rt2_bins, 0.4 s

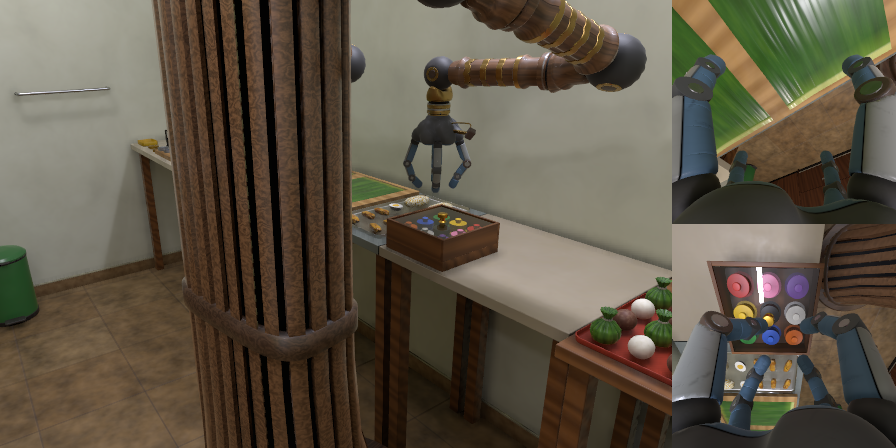R 497 32 207, 0 0 -100, -59 81 0, 69, tips 0 -45 179, 44 0 179, 0 44 179, -44 0 179. L 616 736 164, 0 0 -100, 0 -100 0, 195, tips 0 110 179, 110 0 179, 0 -110 179, -110 0 179. Base. Camera -667 -751 581, 67 67 -34, 70 -71 -2

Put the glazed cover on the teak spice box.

0 120 129 146 128 128 128 164 128 128 128 128 128 128 128 128 128 128 128 128 128 128 128 128 128 128 0 128 128 128 128 128 128 128 128 128 128 128 128 128 128 128
